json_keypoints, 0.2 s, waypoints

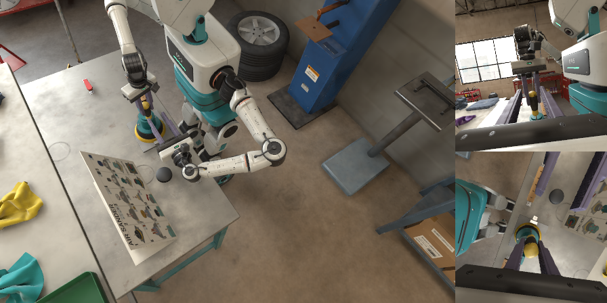R 353 64 237, 0 0 -100, 97 23 0, 33. L 354 177 307, -1 -100 6, -100 1 0, 48. Base. Camera 536 782 1203, -33 -34 -88, -82 57 8
{"right": {"points": [353.4, 63.8, 356.9, 327.6, 57.5, 236.9, 379.4, 69.7, 236.9]}, "left": {"points": [355.6, 296.7, 299.4, 320.1, 177.4, 306.8, 387.8, 176.5, 306.7]}, "base": [0.0, 0.0, 0.000]}

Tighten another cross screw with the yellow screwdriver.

{"right": {"points": [353.4, 63.8, 358.9, 343.8, 60.9, 238.9, 363.2, 66.4, 238.9]}, "left": {"points": [355.8, 296.8, 299.3, 320.4, 177.5, 306.7, 388.0, 176.6, 306.6]}, "base": [-0.1, 0.0, 0.000]}
